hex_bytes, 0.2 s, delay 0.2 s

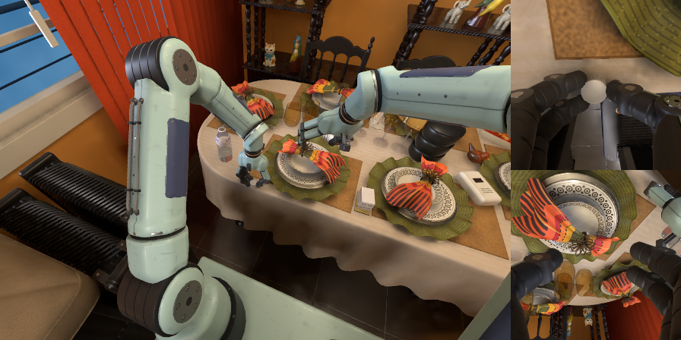R 204 509 539, -16 89 42, -99 -16 -4, 76, tips 0 -50 176, 15 48 178, -15 48 178. L -7 762 559, 1 100 0, 92 -1 -39, 18, tips 0 22 176, 15 -19 177, -15 -19 177. Camera 784, 0 77 63, 100 0 0

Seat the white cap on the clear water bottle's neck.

8007FF8008008008007FB8008008008008008008008008008217B861E7FD801712FA2800800800800800800800800800
